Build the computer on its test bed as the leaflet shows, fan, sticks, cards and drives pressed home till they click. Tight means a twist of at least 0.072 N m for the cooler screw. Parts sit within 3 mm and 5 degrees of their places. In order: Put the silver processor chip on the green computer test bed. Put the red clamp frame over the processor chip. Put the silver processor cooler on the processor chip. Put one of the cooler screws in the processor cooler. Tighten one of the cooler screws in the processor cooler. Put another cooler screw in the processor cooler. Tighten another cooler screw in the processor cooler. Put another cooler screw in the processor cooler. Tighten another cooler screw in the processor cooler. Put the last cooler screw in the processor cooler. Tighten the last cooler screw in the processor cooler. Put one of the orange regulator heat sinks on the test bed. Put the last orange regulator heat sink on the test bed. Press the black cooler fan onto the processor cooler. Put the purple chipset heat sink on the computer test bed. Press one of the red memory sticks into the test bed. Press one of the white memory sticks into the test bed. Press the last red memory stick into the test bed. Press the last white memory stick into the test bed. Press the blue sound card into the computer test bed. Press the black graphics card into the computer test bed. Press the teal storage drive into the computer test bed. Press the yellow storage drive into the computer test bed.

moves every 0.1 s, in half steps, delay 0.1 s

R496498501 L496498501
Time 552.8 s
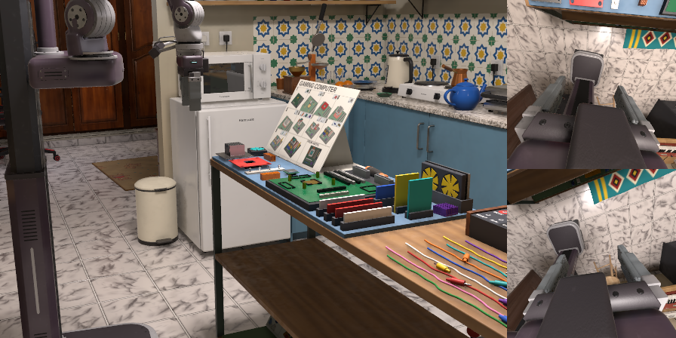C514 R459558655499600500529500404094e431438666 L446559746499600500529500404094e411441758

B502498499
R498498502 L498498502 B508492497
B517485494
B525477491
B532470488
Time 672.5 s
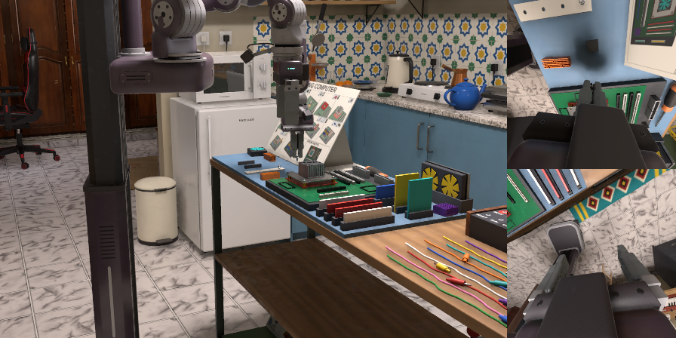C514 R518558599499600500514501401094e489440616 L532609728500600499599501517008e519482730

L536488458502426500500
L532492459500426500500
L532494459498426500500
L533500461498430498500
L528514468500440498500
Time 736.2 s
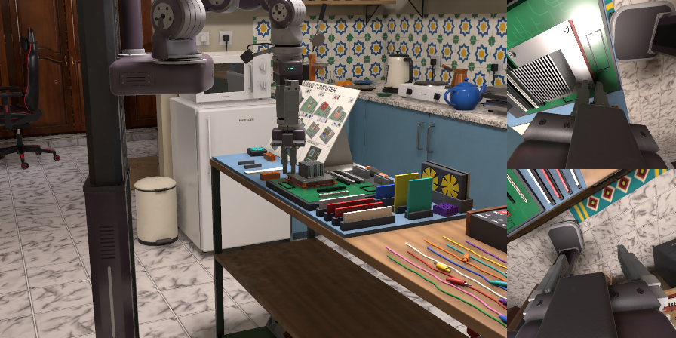C514 R518558599499600501514501401094e488440617 L523615704500600500400500502013e516488707

L495502503498382502500
L496500503498382500500
L498498500498384500500
L498498500496386501500
L498498500498388500500
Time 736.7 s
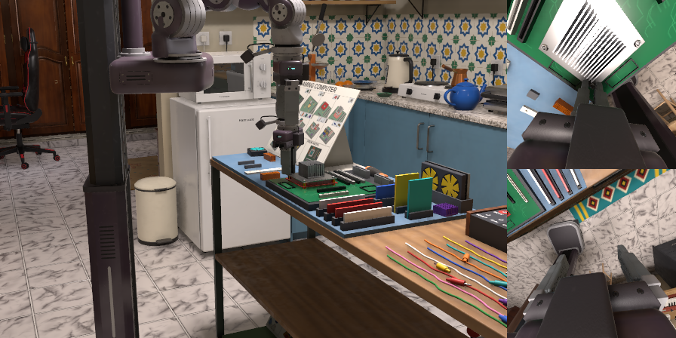C514 R518558599499600501514501401094e489440617 L523616704500600501452501412013e515488707

L498498502498388500500
L498498502498386500500
L499498504498388500500
L499498506500388500500
L497500507500386500500e505500497
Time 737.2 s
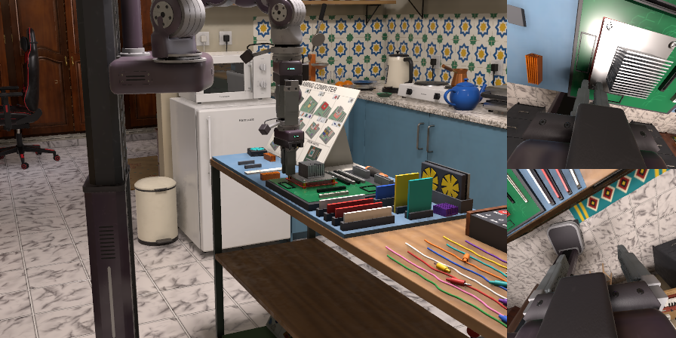C514 R518558599499600501514501401094e489440617 L523616704500600500553500415013e514488708

L495500505500386500500e502502498
L493500504500388500500e502502500
L493498504500388500500e502500500
L495498503500388502500
L495498503498386502500e510500498
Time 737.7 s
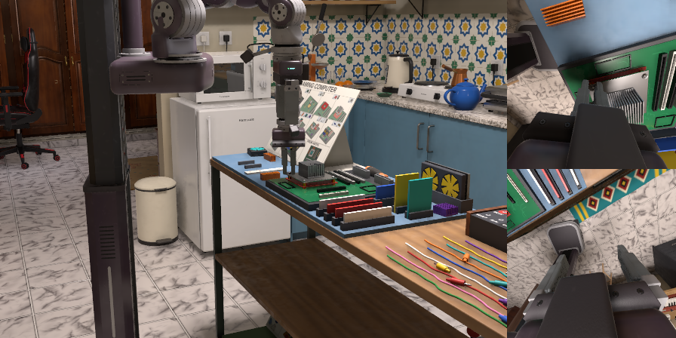C514 R518558599499600501514501401094e488440617 L523616705500600501600500506013e514488708

L496500503498392500500e504500499
L498500502500414498500e504500497
Re498502500 L498498500500440500487e517498493
L498498500500470500500e515498493
Re505498497 L498498502500490498500e509498496
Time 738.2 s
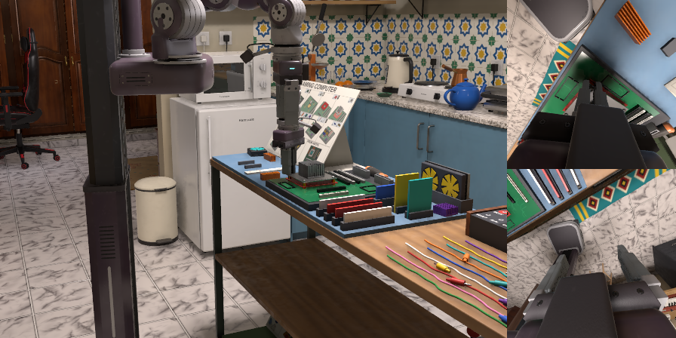C514 R518558599499600501514501401094e488441617 L522616705499600501560500580008e516488707

Le507498496
L498498502500510498500e502500500
L498498502500550498500e502500500
L498498502500590498500e502500498
Re505496497 L498498500500610498500
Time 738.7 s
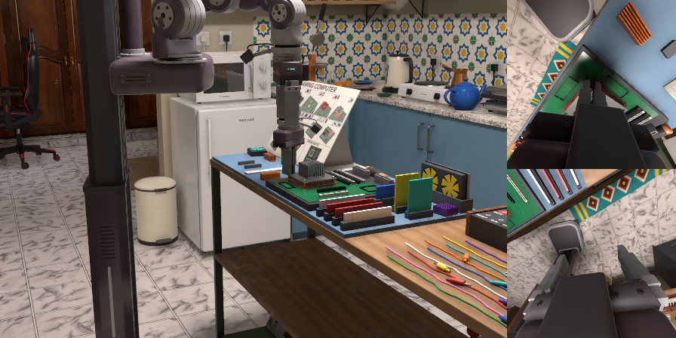C514 R518558599499600501514501401094e488441617 L522616705498600501562500579008e516488707

L498498500500616498500
L496498499500616498500e500500500
L494498499500614498500e502500498
L494498499500614500500e502502500
L492498500500616500500e504502499
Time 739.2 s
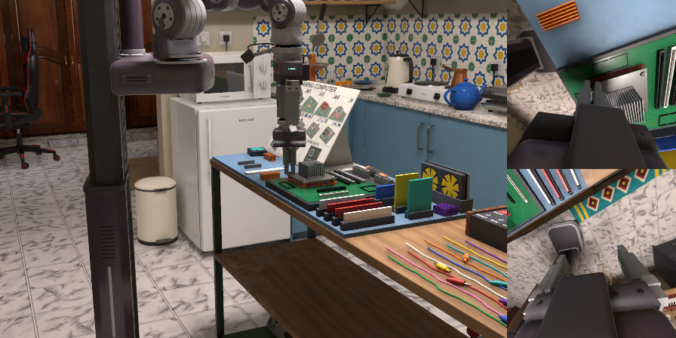C514 R518558599499600501514501401094e488441617 L524616705500600501598500479008e515488708

L490498500500614500500e504502497
L488498500500614500500e505500497
Re500500500 L488498500500614502500e518498496
L486498503500616502500e516498499
Re505498497 L486498503500616500500
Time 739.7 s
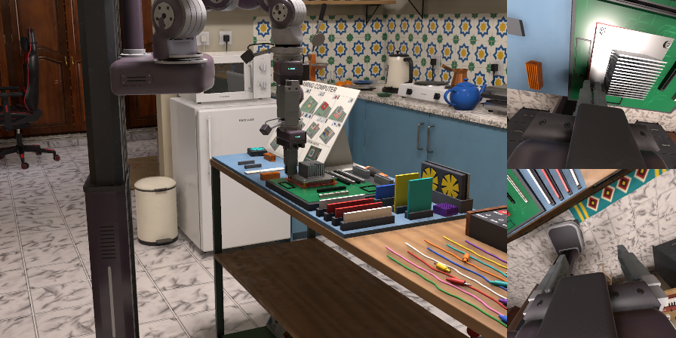C514 R518558599499600501514501401094e488440617 L525616704501600501528501404008e515488707

Re505498497 L485498505498614500500e509498502
L485498507500614502500
L486498509500616500500
L488498511500614500500
L488498511500614500500
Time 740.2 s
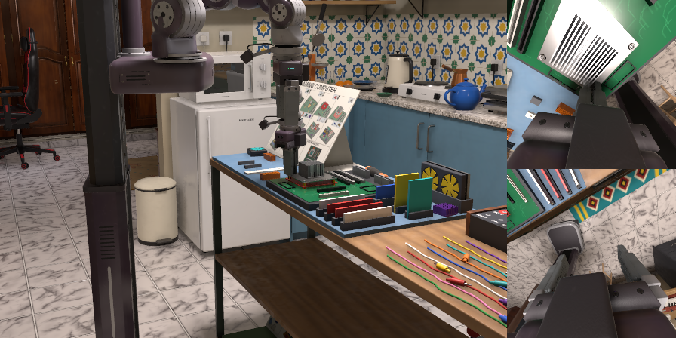C514 R518558598499600501514501401094e488440617 L524616703501600500429500429008e515489707

L490498512500614502500
L491498514503614504500
L493498514505612503500
L495498515507614503500
L497498515506614501500
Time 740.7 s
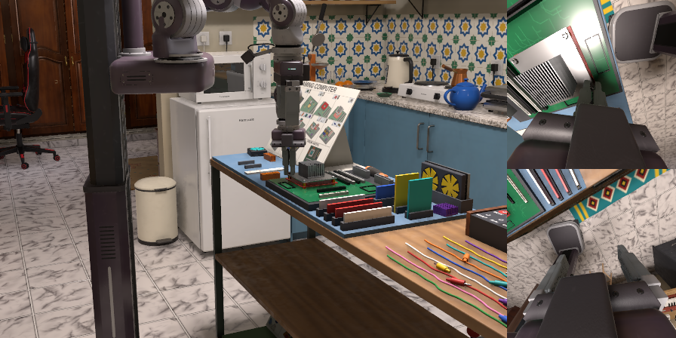C514 R518558598499600501514501401094e488440617 L523616702501600497404502527008e516488708

L499498515506610499500
L501498514506588499500
L500498512506560499500
L502498512506532499500
hold
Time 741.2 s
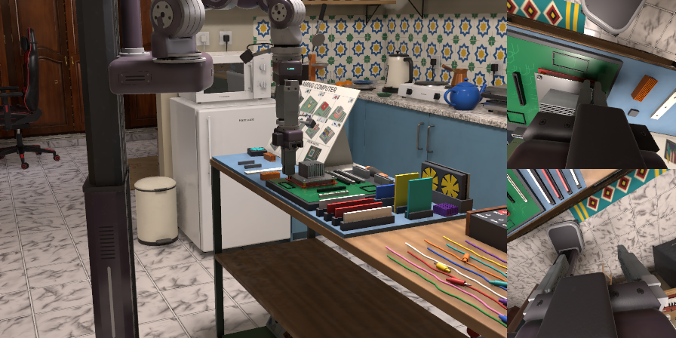C514 R518558599499600501514501401094e488440617 L523616703500600498459502591008e515489708

hold
L502498512502498502510
L502498512502498500505
L501498504
hold
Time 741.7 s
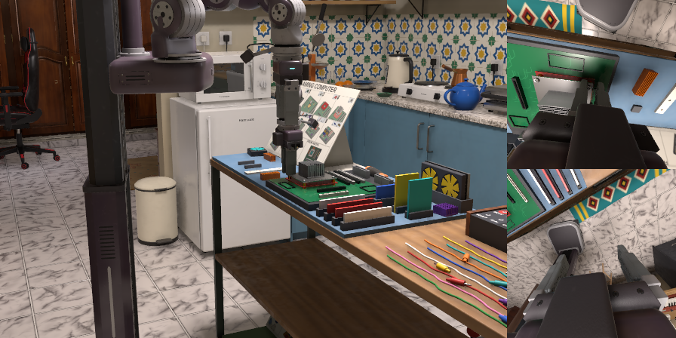C514 R518558599499600501514501401094e488440617 L524616704500600498464502593014e515488708

hold
hold
hold
hold
hold
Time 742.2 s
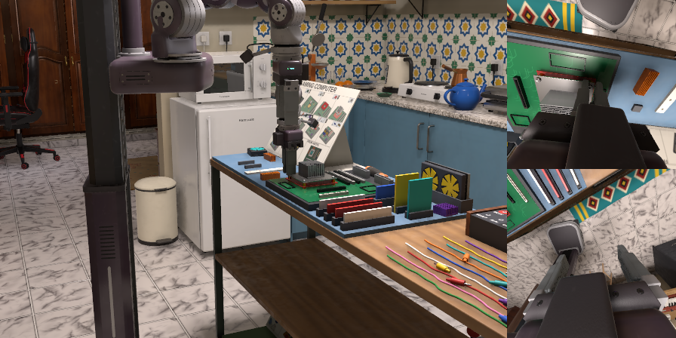C514 R518558599499600501514501401094e488440617 L523616704500600499463501593013e515488708

L495498503500460502500
L493498504500420502500
L493500504500406500500
L495500505500408500500
L495498505500426502500
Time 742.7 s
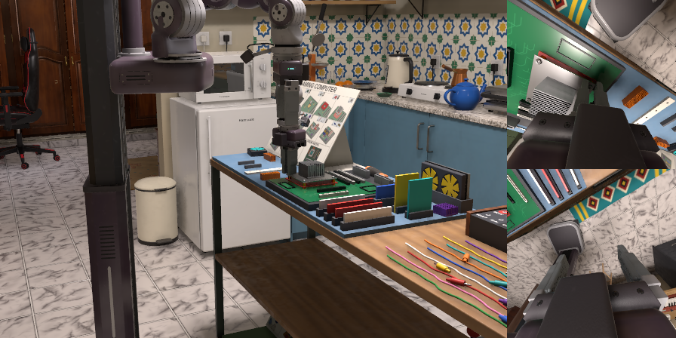C514 R518558599499600501514501401094e488440617 L523616704500600499426501567013e515488708

L496498503500448502487
L496500503500472500500
hold
L493500504500498500500
L493500504500506502500
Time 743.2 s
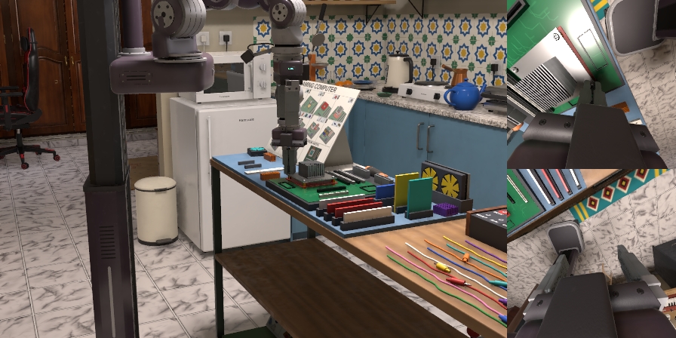C514 R518558599499600501514501401094e488440617 L524615704500600499405500532007e515488708

L493500504500540502500
L493500506502576500500
L493500506502592500500
L493500506502592500500
L493500506502574500500
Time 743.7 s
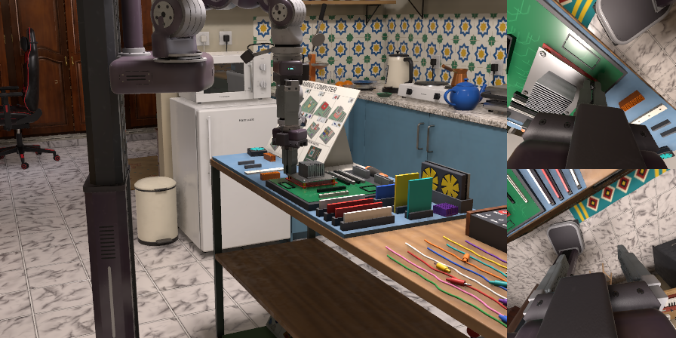C514 R518558599499600501514501401094e488440617 L524615704500600499429501570007e515488708

L493500506502552500500
L493500506502530502500
hold
hold
hold
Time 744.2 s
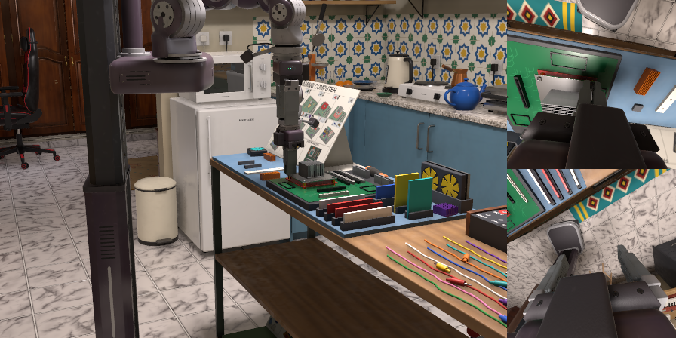C514 R518558599499600501514501401094e488440617 L524615703500600499463501593007e515488707

L493500506500500500510
L493500506500500500506
hold
L496498503
hold
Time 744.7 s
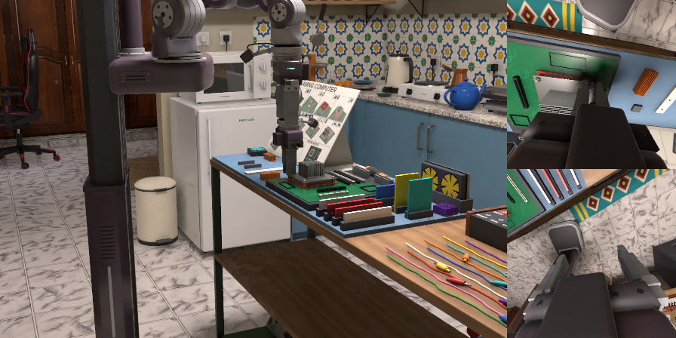C514 R518558599499600501514501401094e488440617 L523616704500600499463501593013e515488708

hold
hold
L496498501500458500500
L494498499500416502500
L496498501498400502500
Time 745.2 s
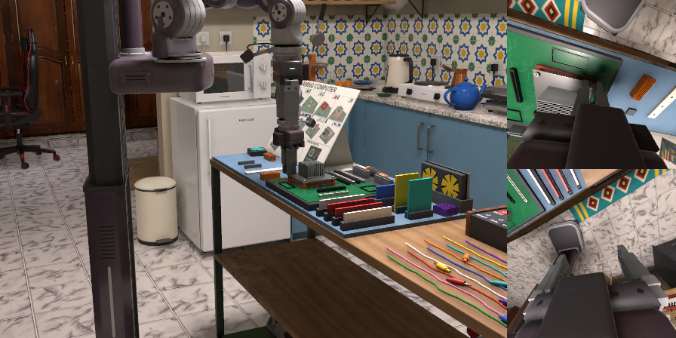C514 R518558599499600501514501401094e488440617 L523616704500600500445500583013e514488708

L496500501498398500500
L496500501500398500500
L496498501500400500500
L496498501498400500500
L496498503498400500500
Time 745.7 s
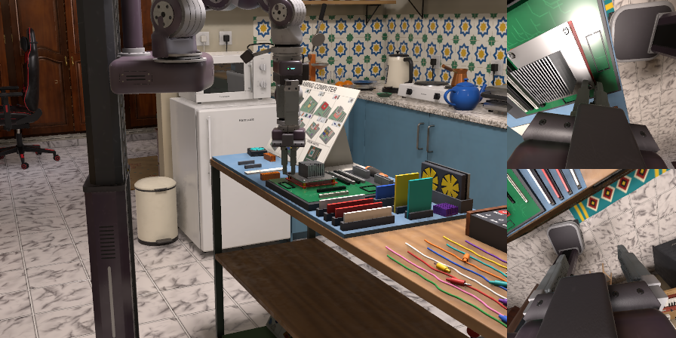C514 R518558599499600501514501401094e488440617 L523616703500600499400500503013e515488707

L496500503498400502500
L496500503498402502500
L496498501498400500500
Re498500500 L498498500498404500500e508498498
L500498500498422500500
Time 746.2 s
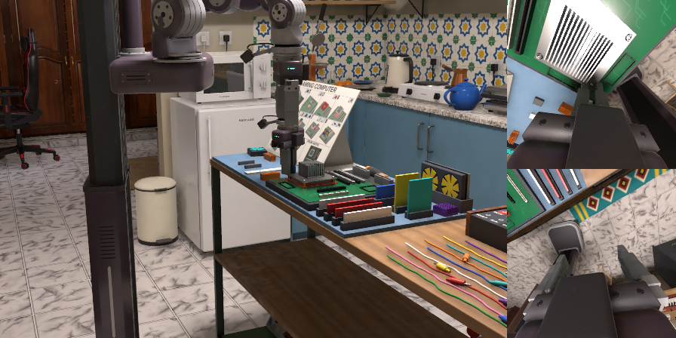C514 R518558599499600501514501401094e488440617 L523616704500600500439500421013e516488707

L498500502498446500487
L498500502498472500500
hold
hold
L498500500498508500500
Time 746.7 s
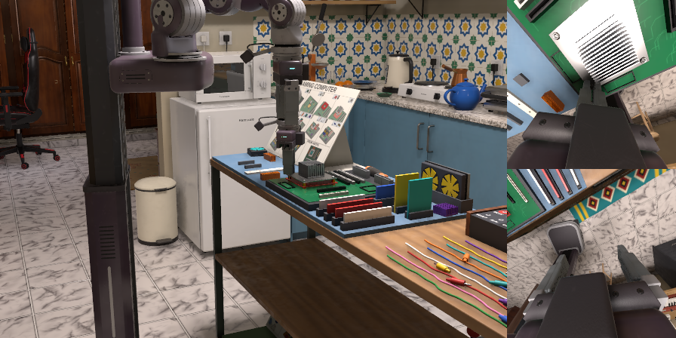C514 R518558599499600501514501401094e488440617 L523616704500600500469500405007e516488707

L498500500500542500500
L498500500500580500500
L498500500500600500500
L498500500500602500500
L498498500500602498500
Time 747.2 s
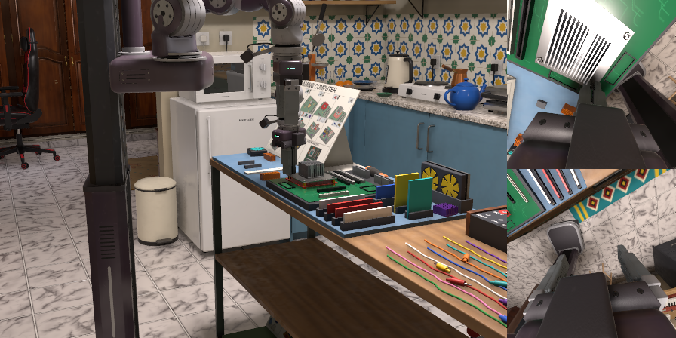C514 R518558599499600500514501401094e488440617 L523616704499600499422499438007e517488707

L498498498500604498500
L496498499502604498500
L496498499502604498500
L496498499500604498500
L496498499500602500500
